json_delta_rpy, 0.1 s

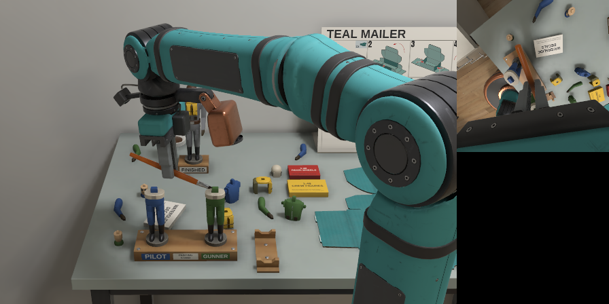R 552 -41 155, -7 -4 -100, 54 -84 0, 10. Base. Camera -282 534 718, 67 -58 -46, -65 -76 0

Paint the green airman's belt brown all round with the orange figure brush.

{"arm": {"position": {"x": -9.7, "y": 10.5, "z": -0.1}, "rotation": {"roll": -0.1, "pitch": 0.0, "yaw": 9.2}, "grip": 0.00}}
